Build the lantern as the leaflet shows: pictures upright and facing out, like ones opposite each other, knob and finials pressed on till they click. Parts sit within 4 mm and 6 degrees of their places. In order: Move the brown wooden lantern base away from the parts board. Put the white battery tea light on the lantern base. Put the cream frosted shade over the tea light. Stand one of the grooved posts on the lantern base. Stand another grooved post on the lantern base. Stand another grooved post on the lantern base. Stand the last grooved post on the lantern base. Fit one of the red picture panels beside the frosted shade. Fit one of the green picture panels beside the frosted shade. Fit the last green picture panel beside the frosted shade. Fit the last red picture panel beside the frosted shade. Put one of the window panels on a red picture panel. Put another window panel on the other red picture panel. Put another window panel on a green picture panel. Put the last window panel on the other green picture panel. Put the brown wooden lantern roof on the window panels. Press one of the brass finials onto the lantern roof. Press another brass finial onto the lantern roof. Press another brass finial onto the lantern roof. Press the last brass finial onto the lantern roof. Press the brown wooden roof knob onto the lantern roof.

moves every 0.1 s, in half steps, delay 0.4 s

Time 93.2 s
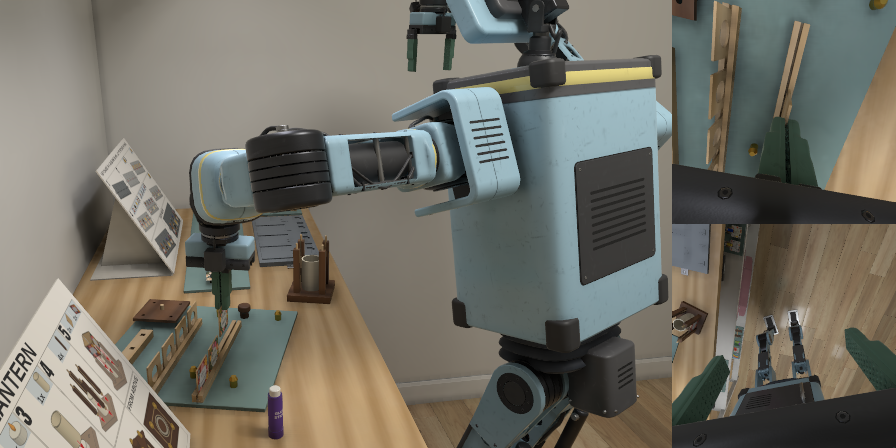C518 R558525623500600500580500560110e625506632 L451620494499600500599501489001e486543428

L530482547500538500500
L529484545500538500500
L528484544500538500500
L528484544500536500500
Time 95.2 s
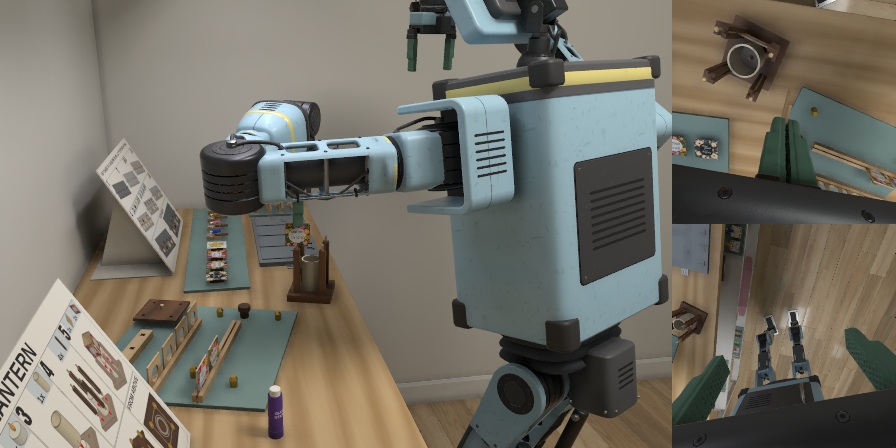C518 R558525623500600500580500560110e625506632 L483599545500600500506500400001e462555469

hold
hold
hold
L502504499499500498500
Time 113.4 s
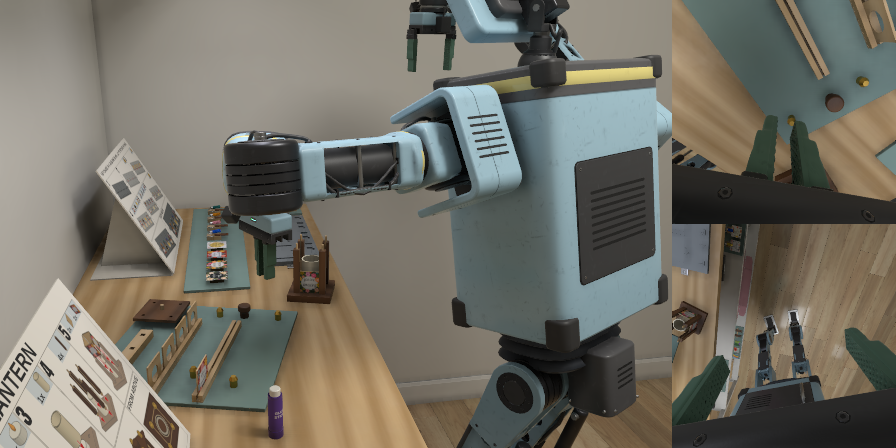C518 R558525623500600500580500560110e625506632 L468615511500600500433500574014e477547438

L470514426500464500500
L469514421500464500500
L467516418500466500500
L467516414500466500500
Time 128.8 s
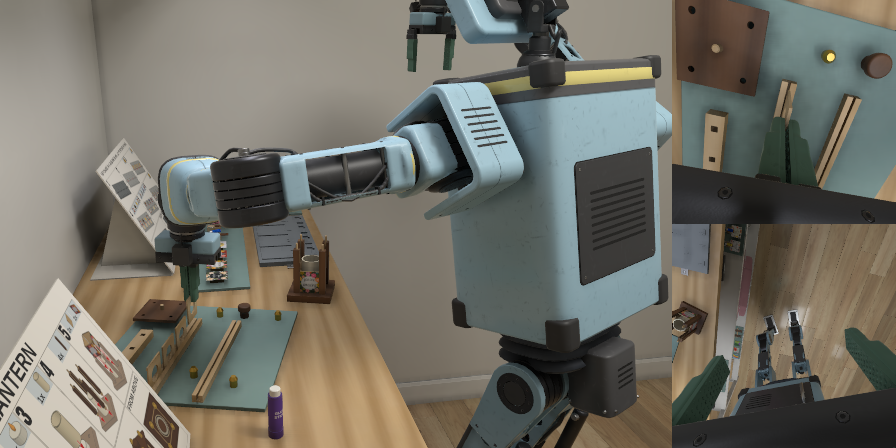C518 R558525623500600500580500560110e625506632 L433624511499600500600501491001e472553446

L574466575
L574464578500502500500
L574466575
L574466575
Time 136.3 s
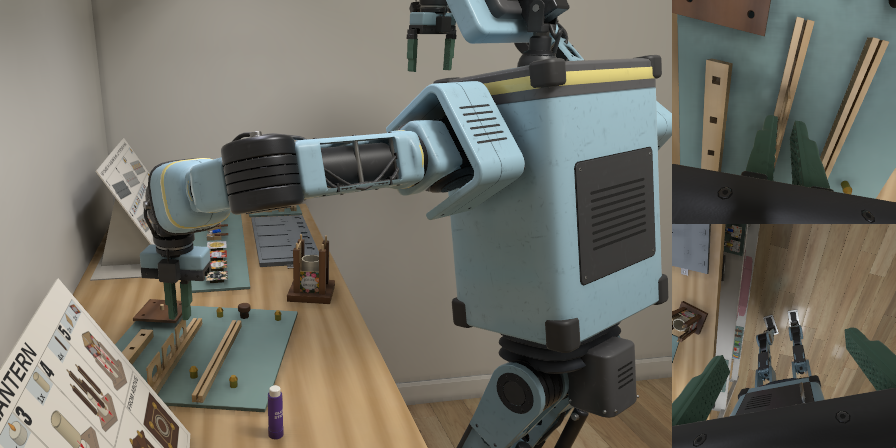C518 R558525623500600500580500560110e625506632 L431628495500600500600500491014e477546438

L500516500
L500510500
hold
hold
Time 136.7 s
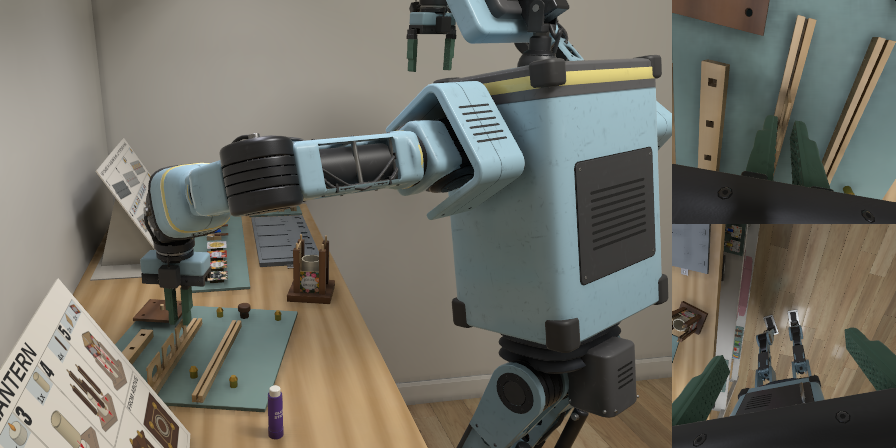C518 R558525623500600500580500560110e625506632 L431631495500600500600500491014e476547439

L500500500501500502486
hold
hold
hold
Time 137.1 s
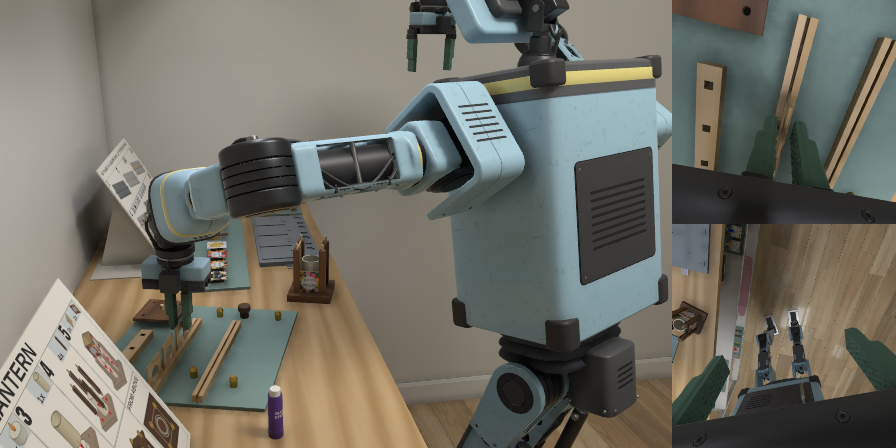C518 R558525623500600500580500560110e625506632 L431633495500600500600500491014e476548440

hold
hold
L500486500
L500468500
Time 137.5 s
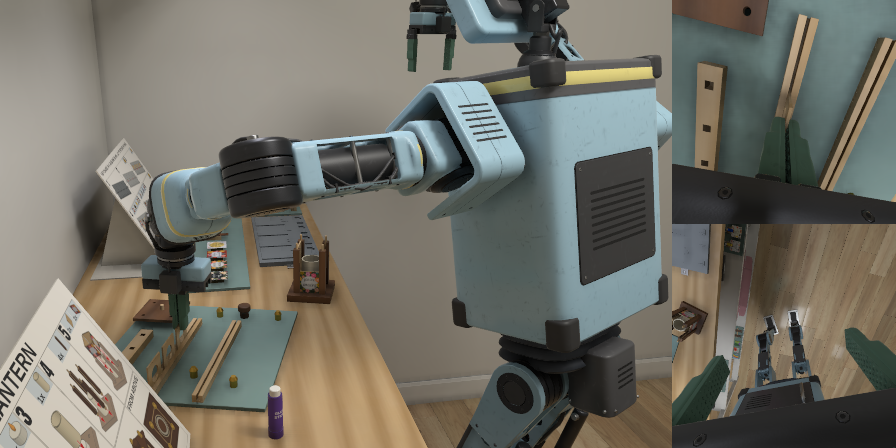C518 R558525623500600500580500560110e625506632 L431633495500600501600500491001e476548439

L500450500e510496486
L505440504e509496489
L524444524
L549456546
L563462566
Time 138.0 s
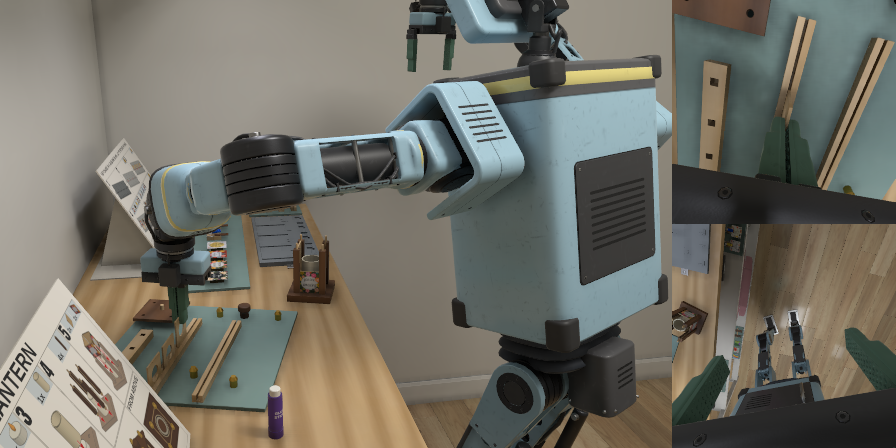C518 R557525623500600500580500560110e625506632 L431629495500600500600500491001e477547439

L572468572499500498500
L574470575
L573472573
L573472573500502500500
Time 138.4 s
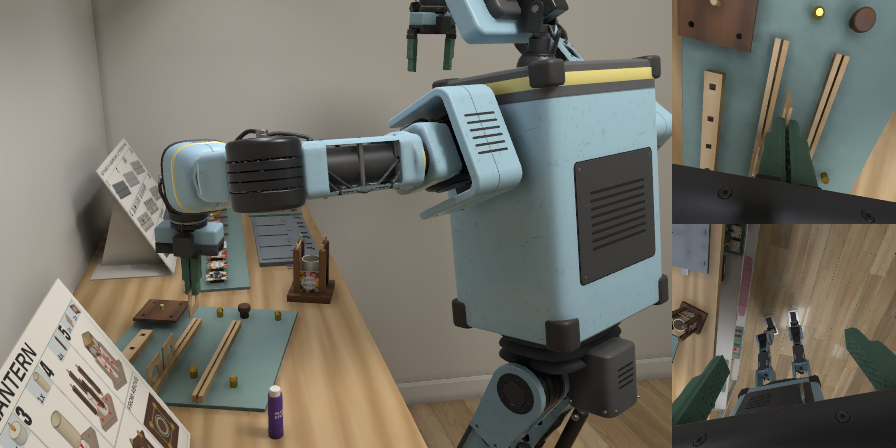C518 R558525623500600500580500560110e625506632 L438617502499600501600501491001e478546437

L573470573
L574470575
L574472575
L574470575e468524581
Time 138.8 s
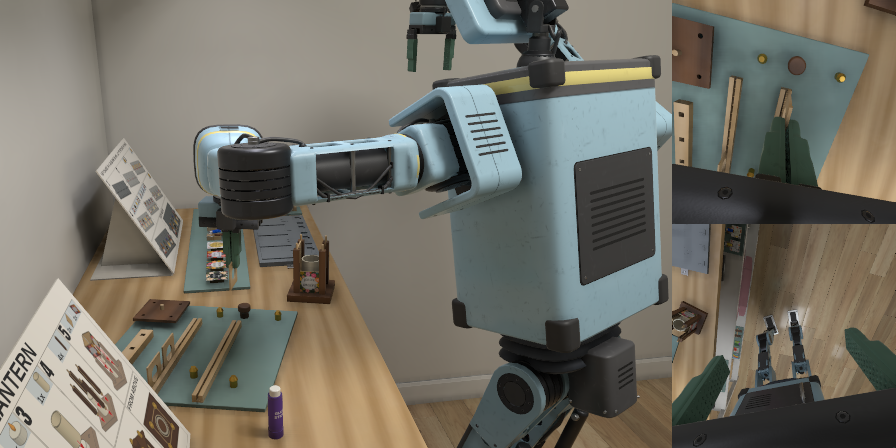C518 R557525623500600500580500560110e625506632 L454611518500600500600500491001e474549442

L574470575502502499500
L574470575503502498500
L576476574504500495500
L574480575
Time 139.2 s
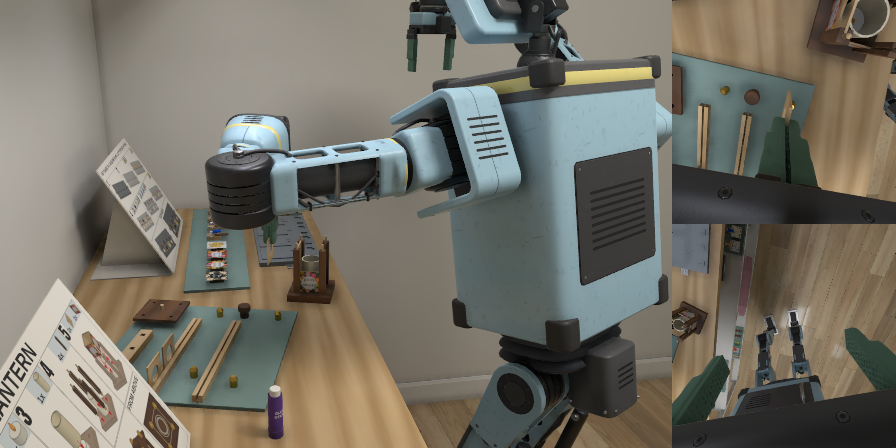C518 R558525623500600500580500560110e625506632 L471604534499600500600501490001e467556455

L570490568
L546512546498502501500
L522530521495502503500
L506526505
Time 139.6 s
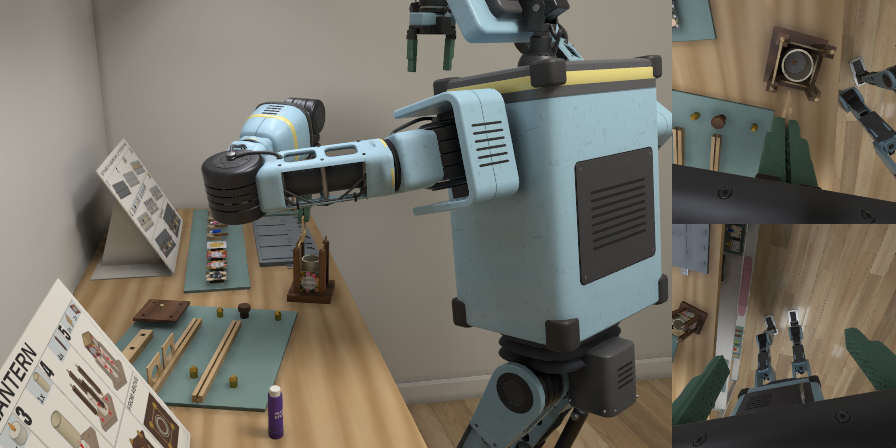C518 R557525623500600500580500560110e625506632 L487598551501600502599499490001e462560476

hold
hold
hold
L500502500
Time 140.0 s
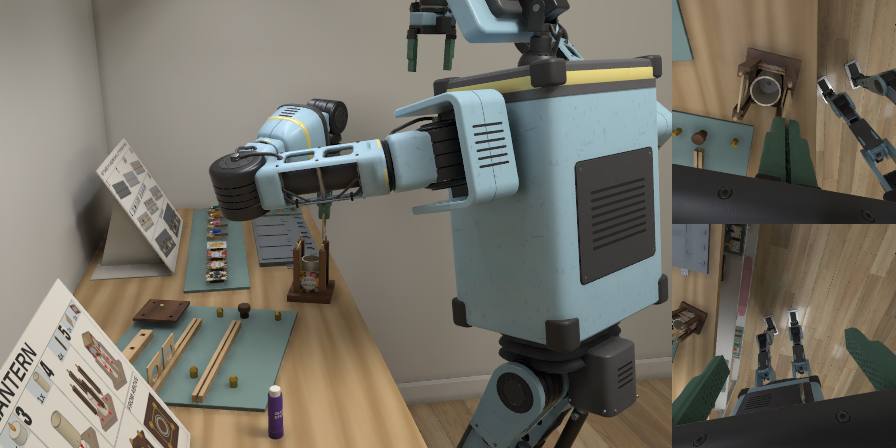C518 R558525623500600500580500560110e625506632 L496601559500600500599500489001e462564492

L500504500500500497500
L500512500
L500518500
L500520500
L500518500
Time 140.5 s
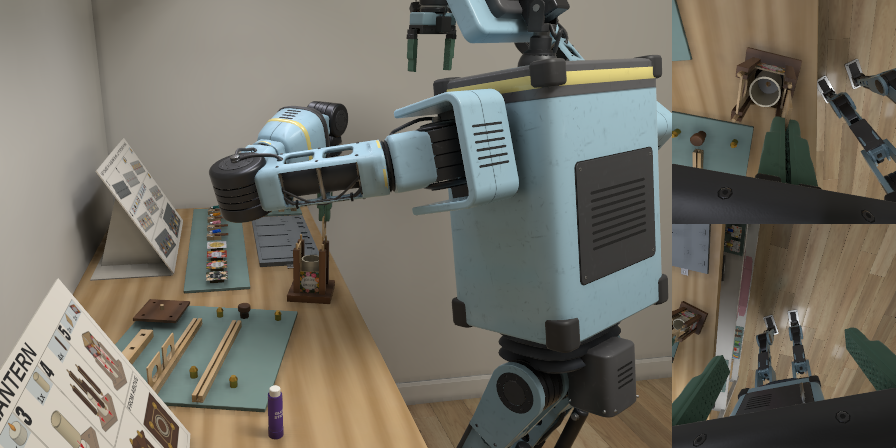C518 R558525623500600500580500560110e625506632 L496602559500600500599500489001e462565492

L500516500e499498496
L500514500e499498496
Le499500498
hold
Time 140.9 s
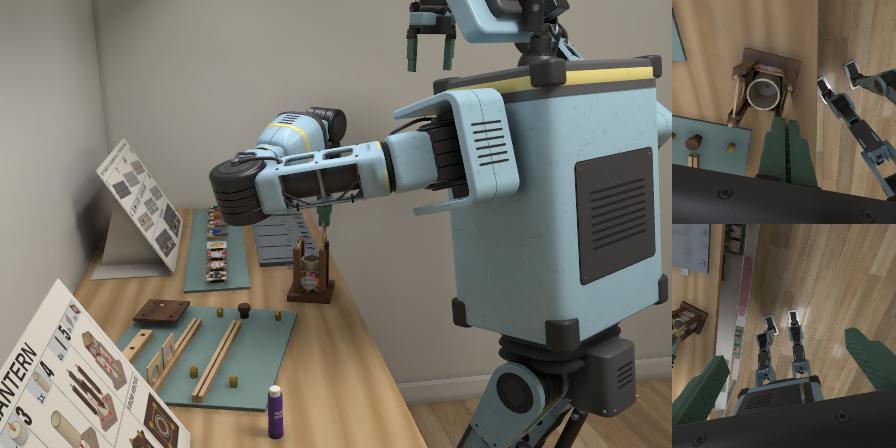C518 R558525623500600500580500560110e625506632 L496605559501600500599499489001e462566491

hold
hold
L500516500
L500534500
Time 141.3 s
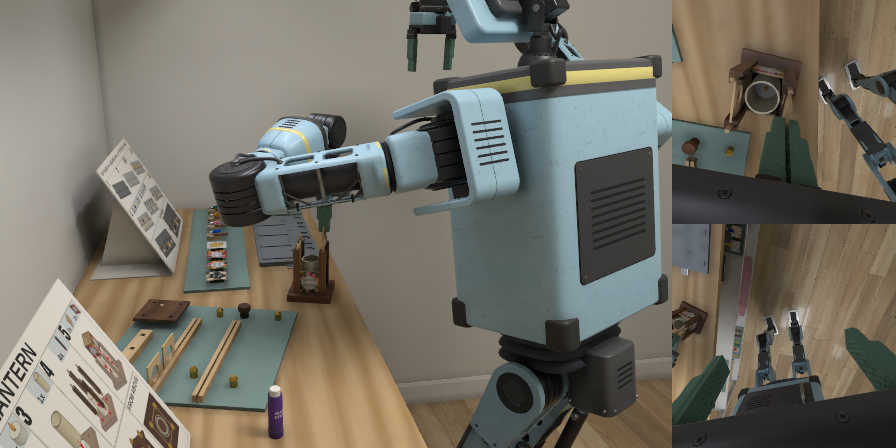C518 R558525623500600500580500560110e625506632 L496608559501600500599499489001e462566491

L500546500
L500548500
L500536500
L500520500
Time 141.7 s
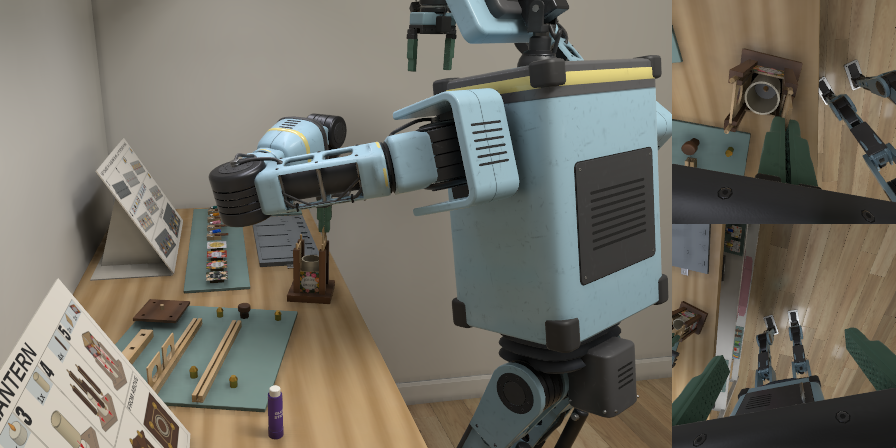C518 R558525623500600500580500560110e625506632 L496609559501600500599499489001e462567490

hold
L500502500
hold
hold
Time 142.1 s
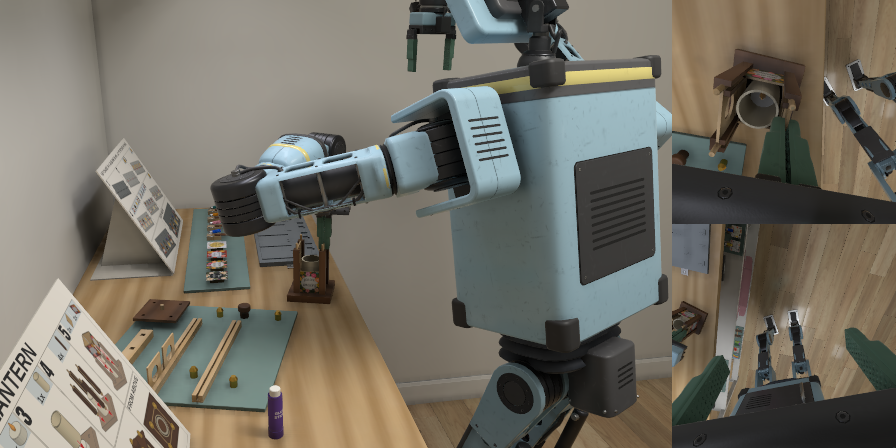C518 R557525623500600500580500560110e625506632 L496618559501600500599499489001e463571489

L500500500500500500510
L500500500500500500509
hold
hold
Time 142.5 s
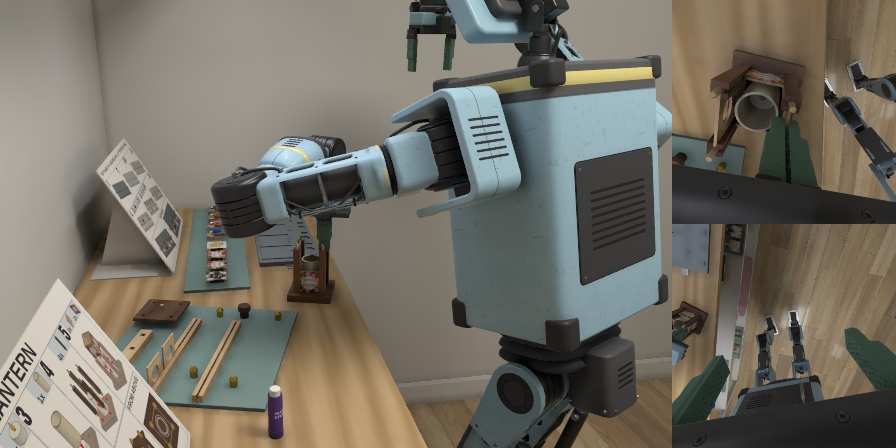C518 R558525623500600500580500560110e625506632 L496619559501600500599499489001e463571489

hold
hold
L500486500
L500470500
L500458500
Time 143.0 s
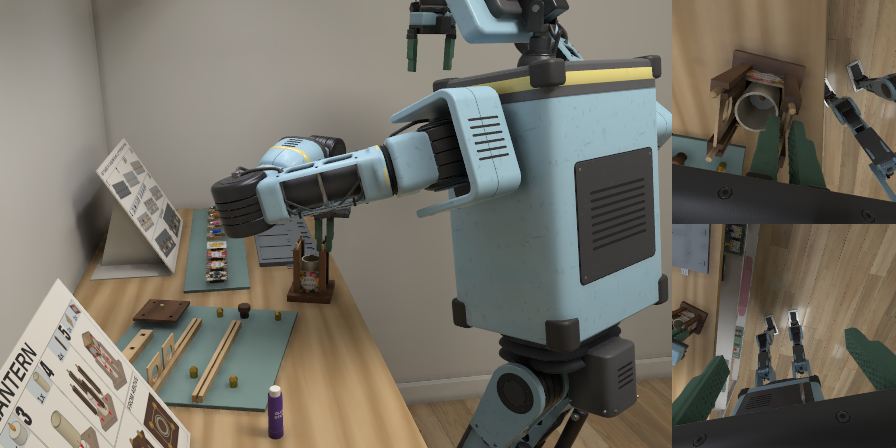C518 R558525623500600500580500560110e625506632 L496619559501600500599499489010e463571489

L497456495500500500504
L480462475
L460472450
L444490430500498500500
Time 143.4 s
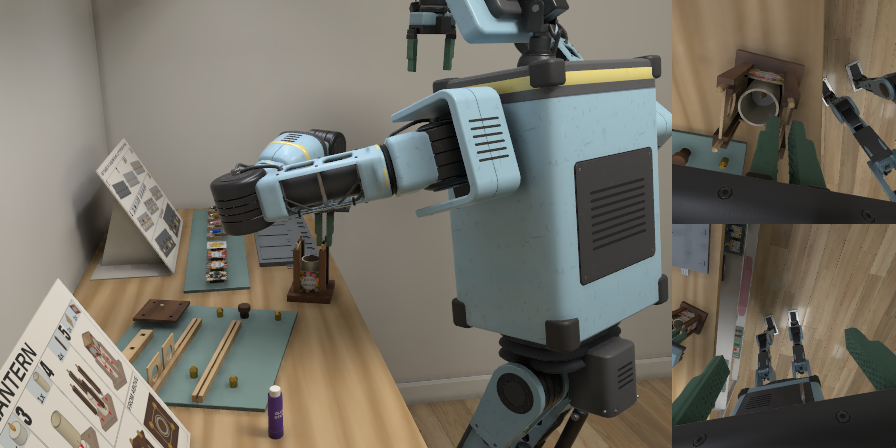C518 R558525623500600500580500560110e625506632 L496614559501600500599499489010e463569490

L435510421
L434518419
L433520418
L434520419
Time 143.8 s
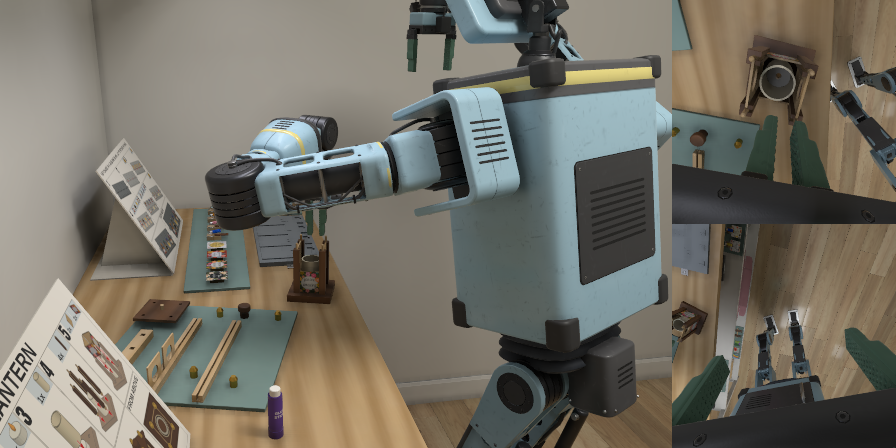C518 R558525623500600500580500560110e625506632 L490608552501600501599499489014e462565483

L434520419
L434520419
L433520418
L433520418
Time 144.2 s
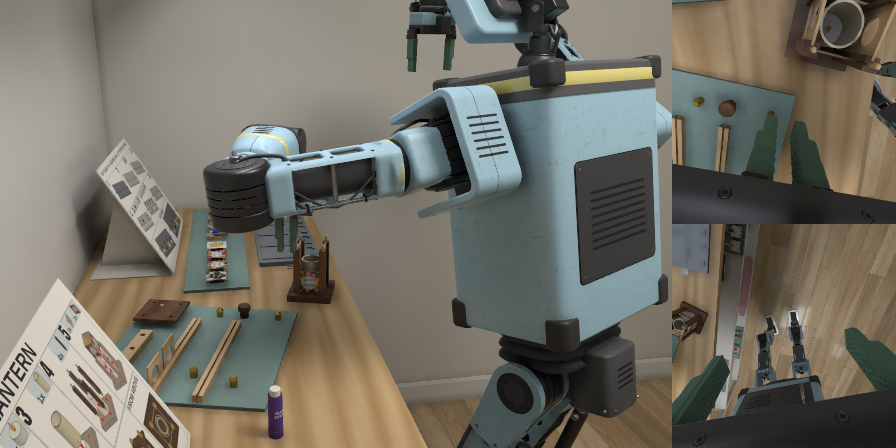C518 R558525623500600500580500560110e625506632 L475612534501600501599499490014e466559459

L432520420
L432520420500498503500e529474465
L434520419e527482469
L434518419
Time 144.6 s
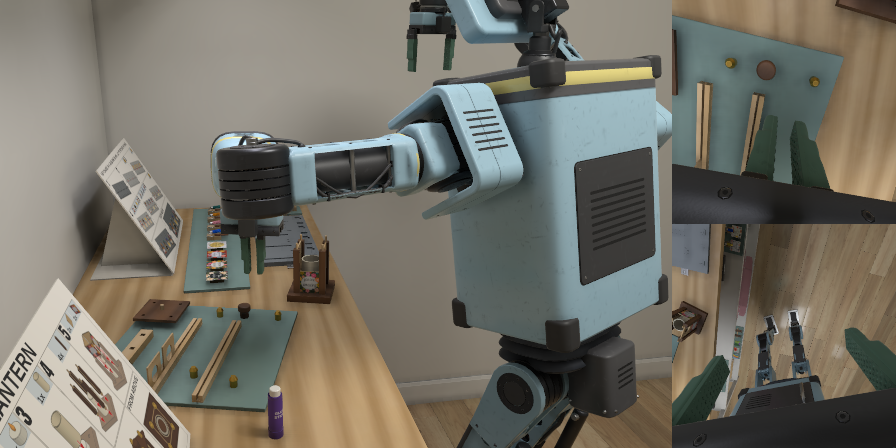C518 R558525623500600500580500560110e625506632 L458616514501600501599499490014e476547440

L433518418
L435522421
L440522428
L454526444
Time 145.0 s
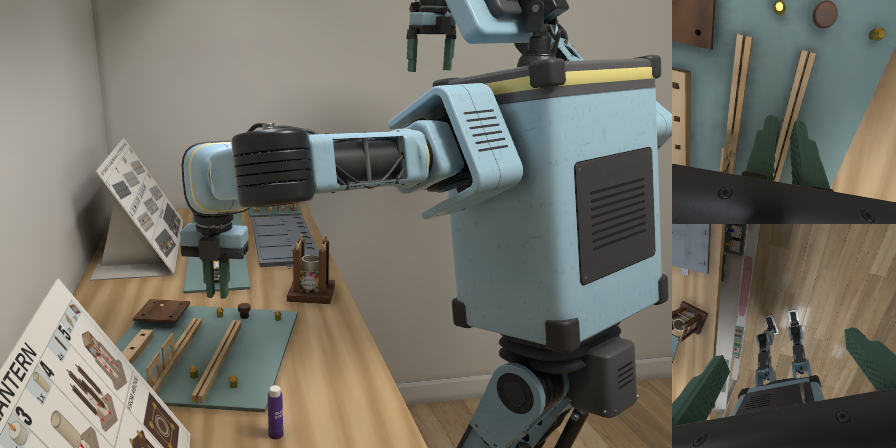C518 R558525623500600500580500560110e625506632 L446620498500600501600500491014e481543434

L472526466
L488518486
L498506497
hold
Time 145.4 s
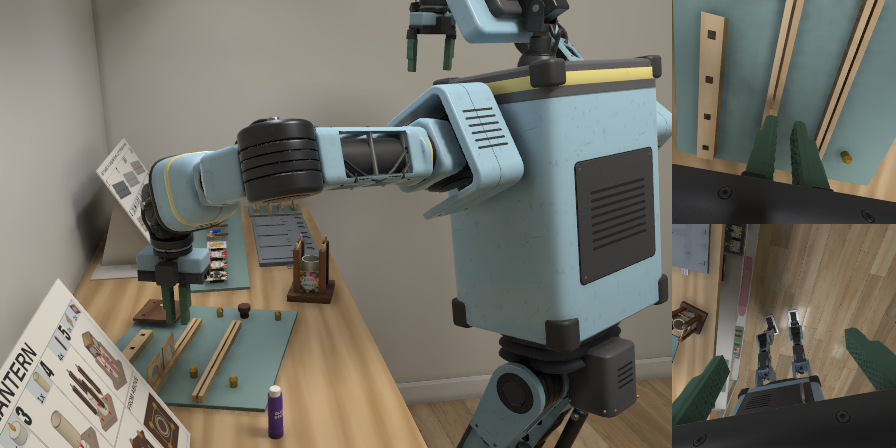C518 R557525623500600500580500560110e625506632 L432625482500600500600500491014e483541431

hold
hold
L499506498
L497514500
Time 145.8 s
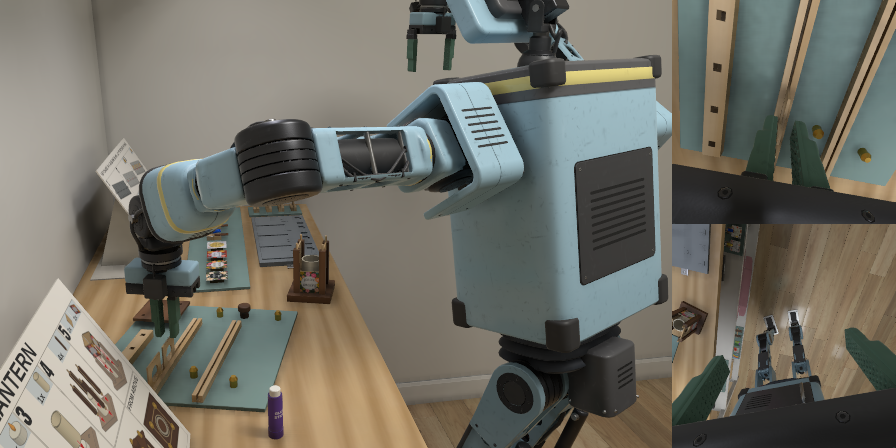C518 R558525623500600500580500560110e625506632 L430628479500600500600500491014e483541432

L498520501
L500522500
L500516500
L500508500
hold
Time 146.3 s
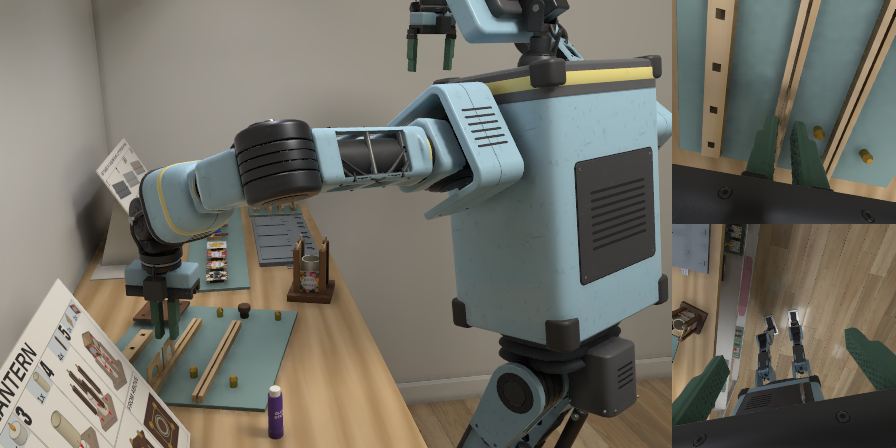C518 R558525623500600500580500560110e625506632 L429630479500600500600500491014e482542432

hold
L500500500500500500486
hold
L500502500
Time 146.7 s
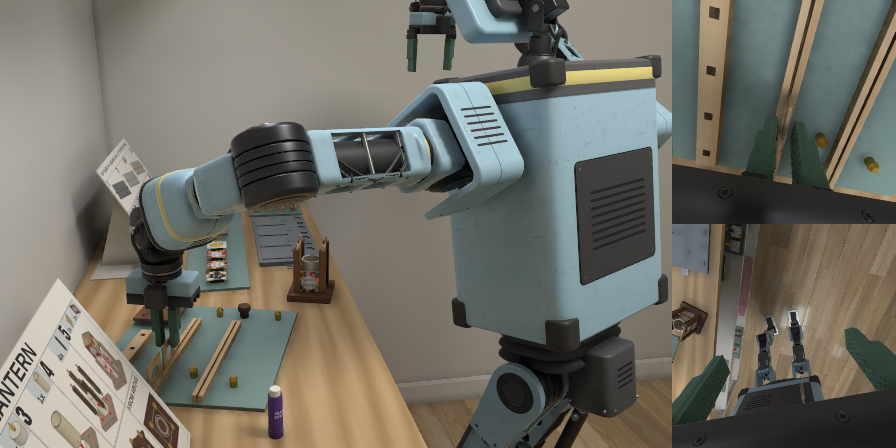C518 R557525623500600500580500560110e625506632 L429633479500600500600500491014e481543433

hold
hold
hold
L500486500
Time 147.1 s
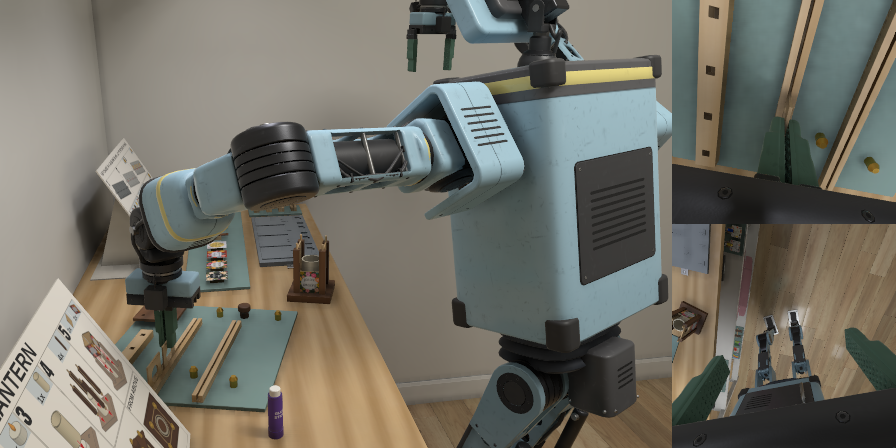C518 R558525623500600500580500560110e625506632 L429633479500600500600500491002e481543433

L500470500
L500450500
L503440505500498500500
L521446530500488500500
L539458556499478498500
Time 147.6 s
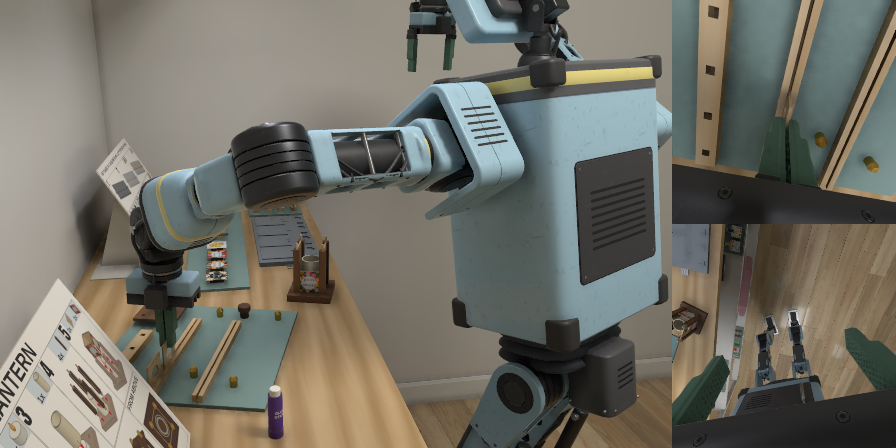C518 R557525623500600500580500560110e625506632 L429632479500600500600500491001e482542433

L550470575499470498500
L554476581500464500500e486518512
L552480578502462499500
L550480575502462499500
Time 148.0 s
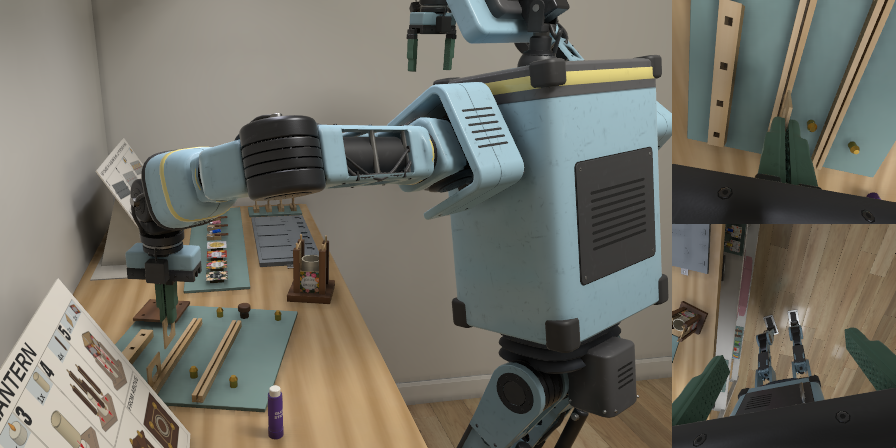C518 R558525623500600500580500560110e625506632 L432620483499600500600501497001e484539431

L548482569500462500500
L547482567500462500500
L544484567500462497500
L543484565500462497500
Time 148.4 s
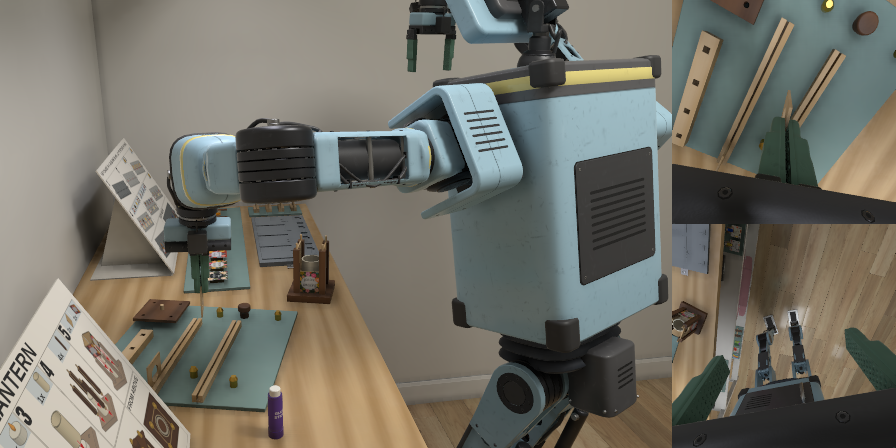C518 R558525623500600500580500560110e625506632 L442615498500600500598500520001e481542433

L543484565500462500500
L544482562500462500500
L544484562502462499500
L543484565502462499500
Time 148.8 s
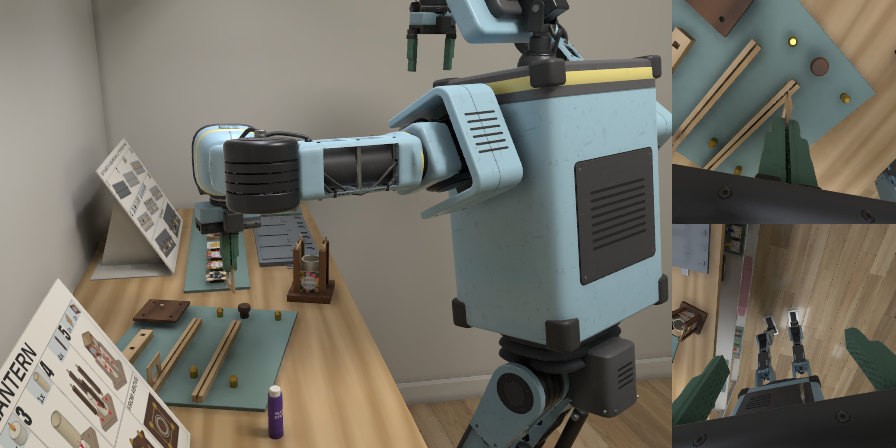C518 R558525623500600500580500560110e625506632 L453611513500600500588500547001e476547440

L543484565500462500500
L544482567500462500500e474524572
L547482567500462500500
L548482569500462500500
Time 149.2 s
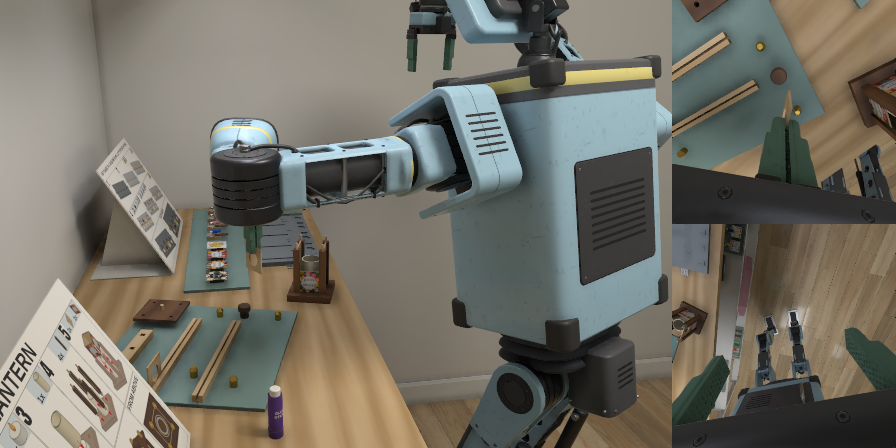C518 R558525623500600500580500560110e625506632 L462607527500600500571500570001e470553450

L549482573502464499500
L552480578503464498500
L556480583503462498500e494508599
L553484580503466498500e496490593
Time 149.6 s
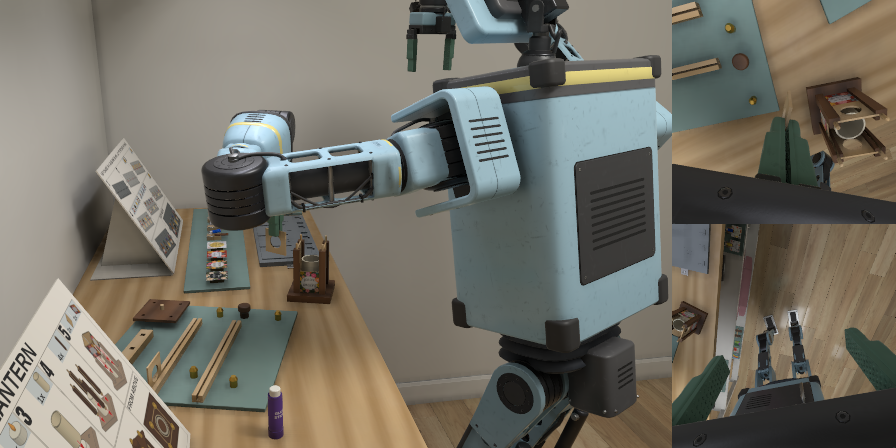C518 R557525623500600500580500560110e625506632 L472603542500600500548500588001e464559466

L540502557500478500500e500490566
L521520530498488501500
L507516510498494501500
L501508502
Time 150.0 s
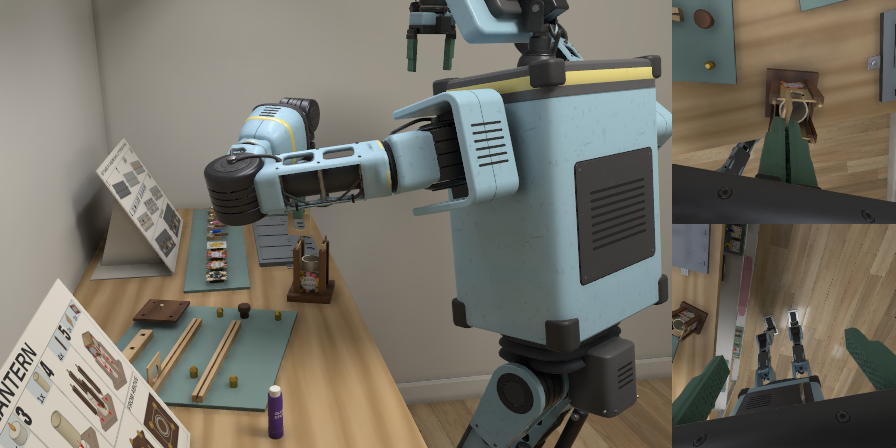C518 R557525623500600500580500560110e625506632 L483599559501600501522499598001e461563487

hold
hold
L502504499
L502508499
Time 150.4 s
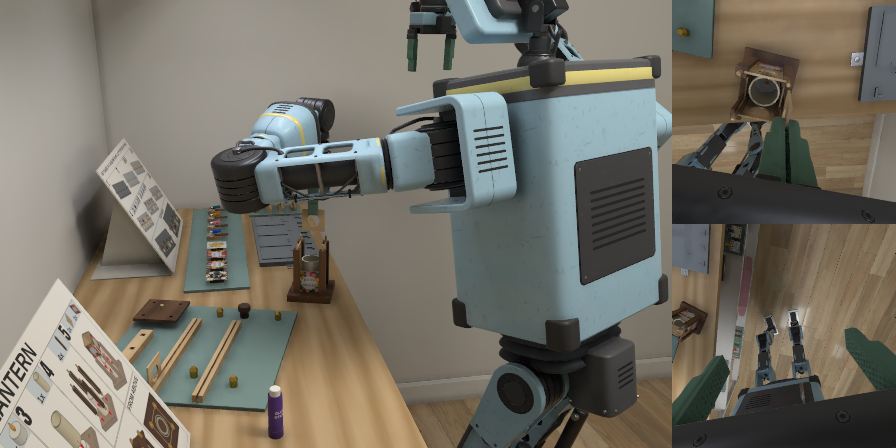C518 R558525623500600500580500560110e625506632 L489601567500600500510500599001e462562497

L500514500
L500518500
L500518500
L500518500
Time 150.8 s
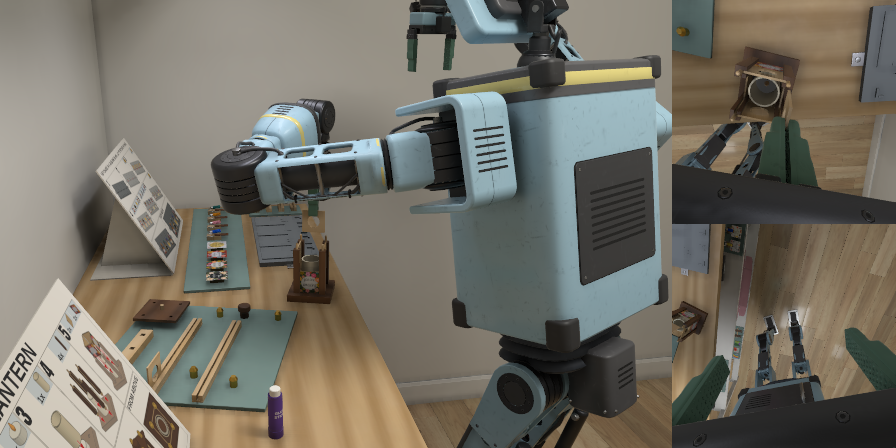C518 R558525623500600500580500560110e625506632 L489602567500600500510500599001e462563497

L500516500
L500514500
hold
hold
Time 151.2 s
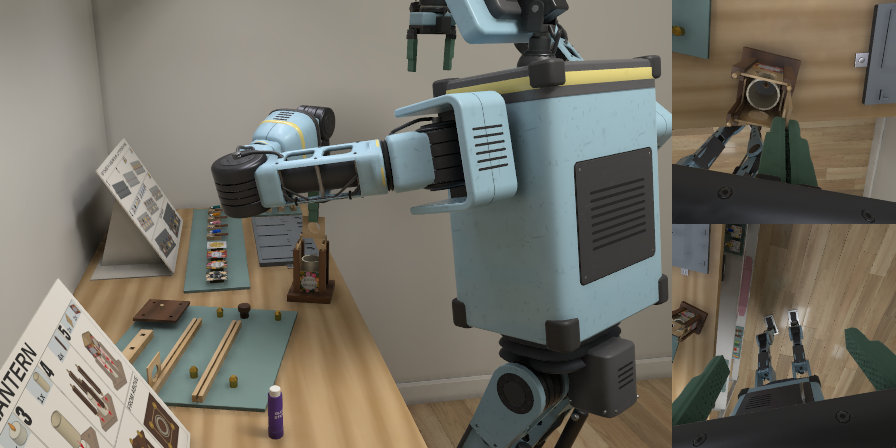C518 R558525623500600500580500560110e625506632 L489605567500600500510500599001e462564496

hold
L500516500
L500532500
L499546498
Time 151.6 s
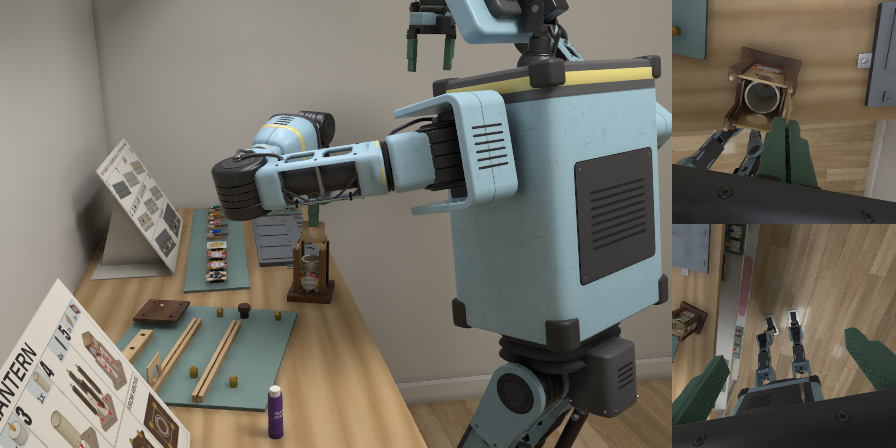C518 R558525623500600500580500560110e625506632 L489608567500600500510500599001e462565496

L498548501
L500536500
L500520500
L500508500
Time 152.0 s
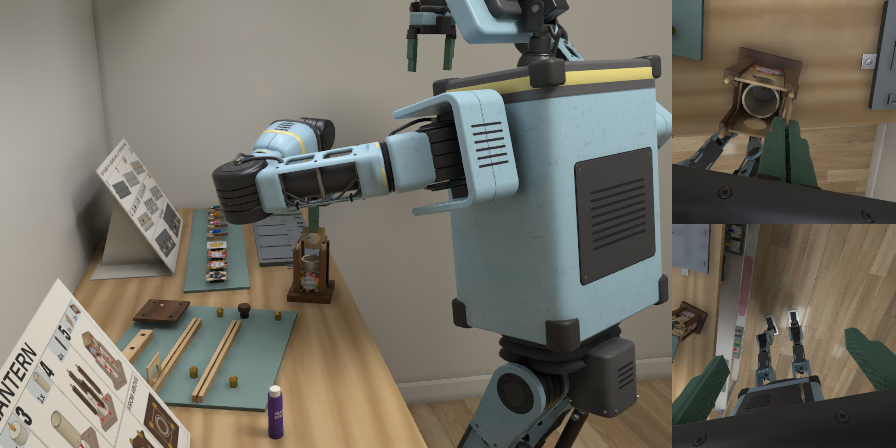C518 R558525623500600500580500560110e625506632 L489612567500600500511500599001e462567495

hold
hold
L500500500498500501510
L500500500498500501509
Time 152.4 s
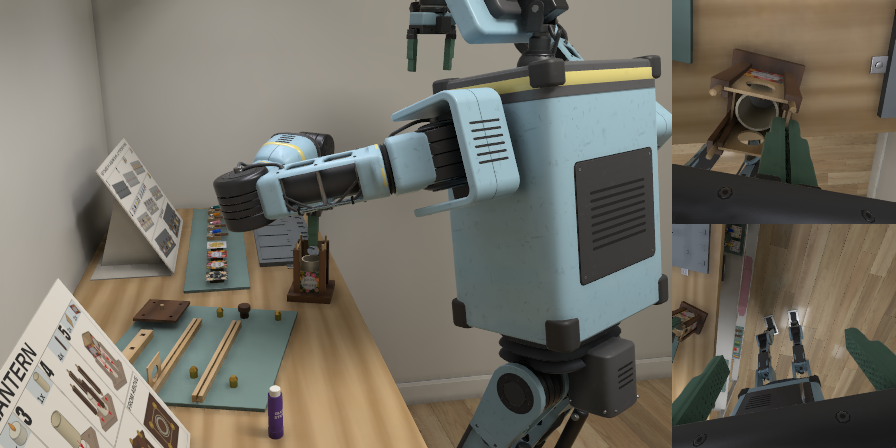C518 R558525623500600500580500560110e625506632 L489619567500600500511500599001e463570494

L500500500500500500500
hold
hold
hold
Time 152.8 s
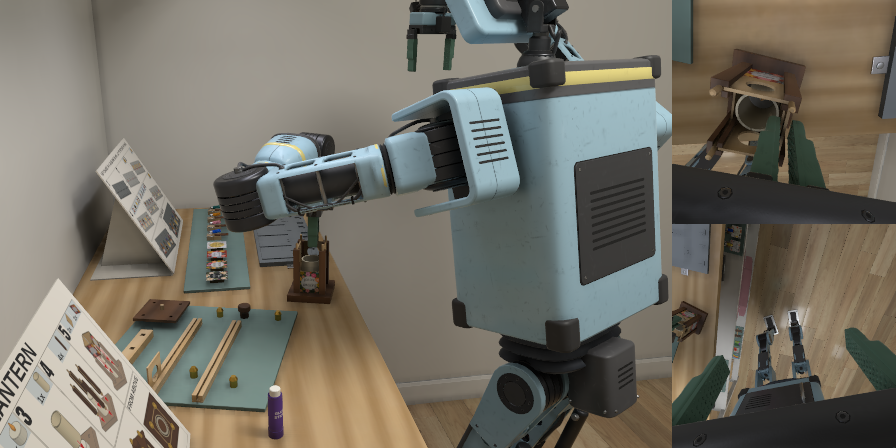C518 R558525623500600500580500560110e625506632 L489619567500600499511501599011e463570495

L500486500
L500470500
L500460500
L498456494500502500504
L484460474500508500500
L469470446500516500500
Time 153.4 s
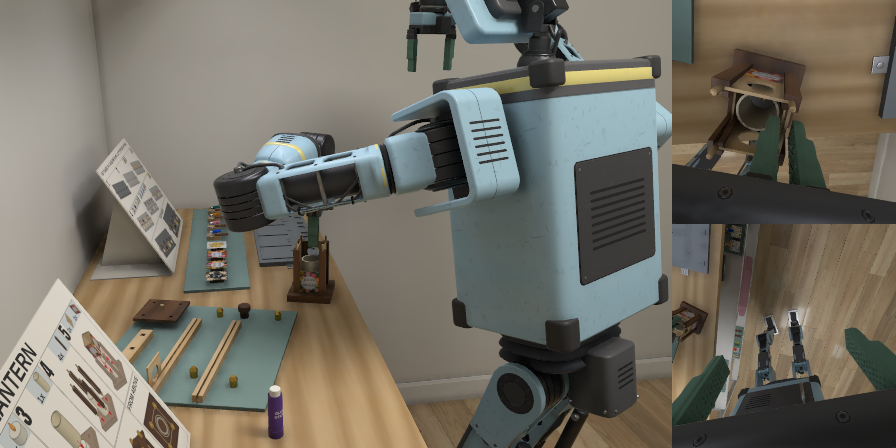C518 R557525623500600500580500560110e625506632 L489618567500600500511501599010e463570495

L457490425500526500500
L450506415500532500500
L449514413499534498500
L450514415499534498500
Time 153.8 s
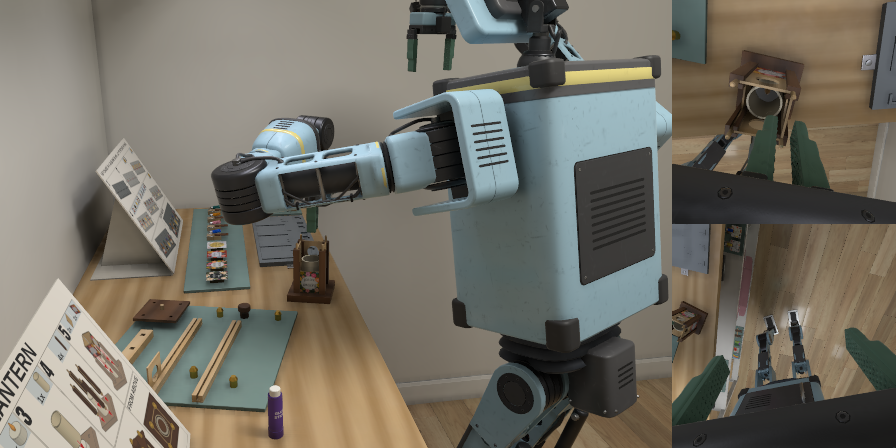C518 R558525623500600500580500560110e625506632 L488609565499600500513500599014e462566493

L452516421498534501500
L455516424498536501500
L457514425500536500500
L457514425500536500500
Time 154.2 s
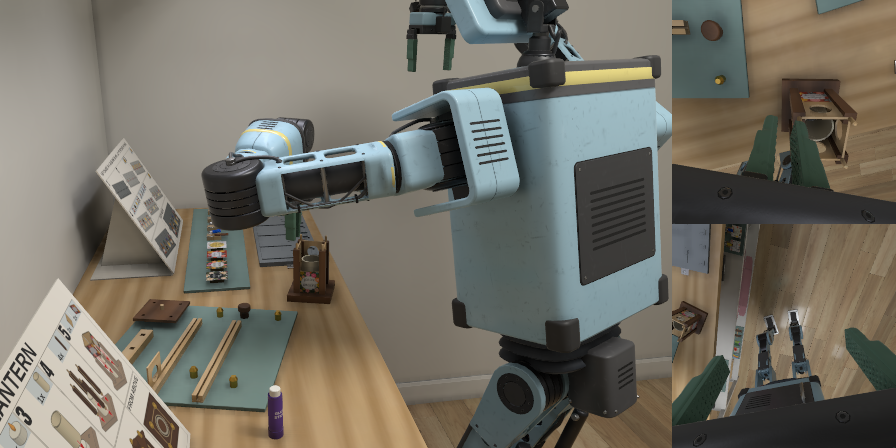C518 R557525623500600500580500560110e625506632 L478609547500600500535500594014e463562471

L457514428500536500500
L458514429500536500500
L458514429498536501500
L458512429498536501500
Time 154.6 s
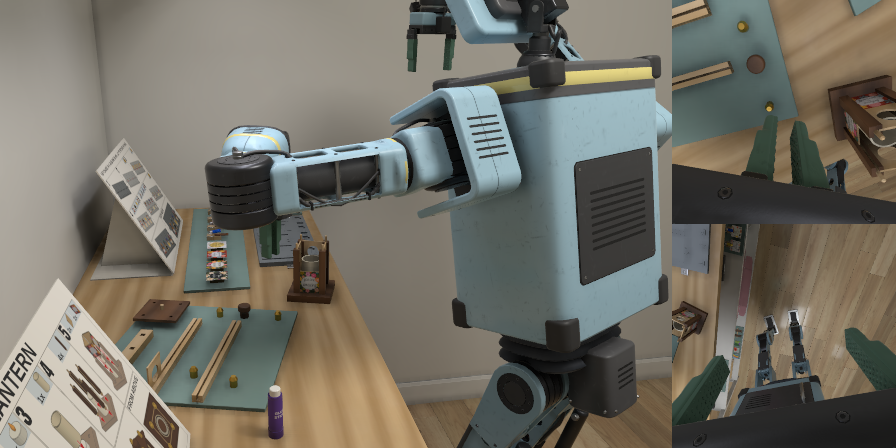C518 R558525623500600500580500560110e625506632 L468612530500600500558500581014e468555452

L458512429500534500500e533476460
L457514428500534500500
L457514428500536500500
L456514426500536500500
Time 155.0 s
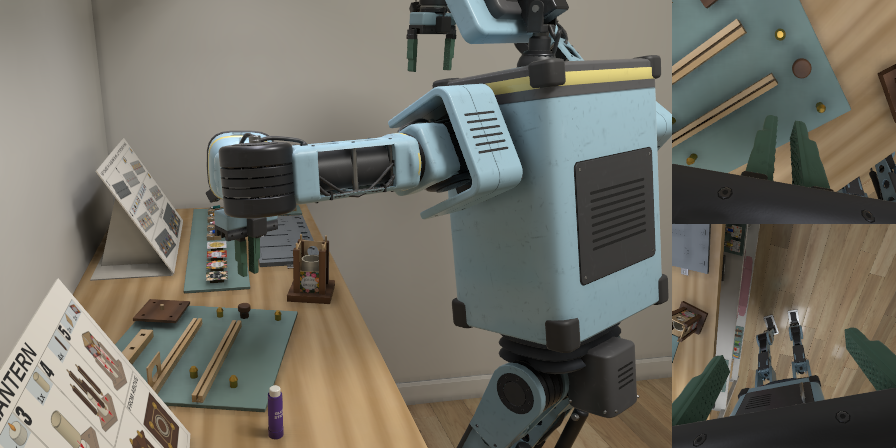C518 R558525623500600500580500560110e625506632 L457616512500600500580500560014e478546437

L456516423500536500500
L454514420498536501500
L450514418498536501500
L450516415500536500500e516500484
